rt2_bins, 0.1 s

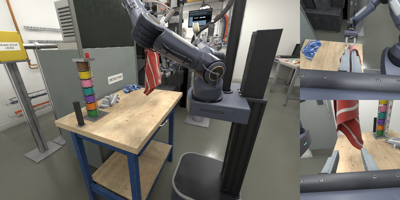R 439 -196 1002, 1 100 -9, 100 -1 -1, 49. L 451 45 1328, 0 -82 -57, -100 0 0, 2. Base. Camera 20 907 1247, 42 -83 -37, -90 -44 -3

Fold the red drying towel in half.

0 128 128 128 128 128 128 131 128 128 128 128 128 128 255 128 128 128
